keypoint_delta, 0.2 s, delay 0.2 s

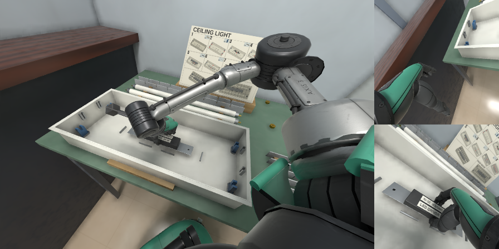R -64 387 299, -3 100 1, 33 0 94, 34, tips 15 21 124, 23 70 125, 6 71 125, -10 43 56, -22 42 51. L -443 287 93, 0 100 0, 52 0 -85, 96, tips 15 12 123, 21 -106 124, 4 -106 125, -13 -107 122, -28 -104 102. Base. Head -32 37. Camera 428, 7 71 70, 100 -9 0

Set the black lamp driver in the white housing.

R499501500506501512495501484t503528492i499486497m500487496r500500500l500500500 L500500500 B500500500 E501500
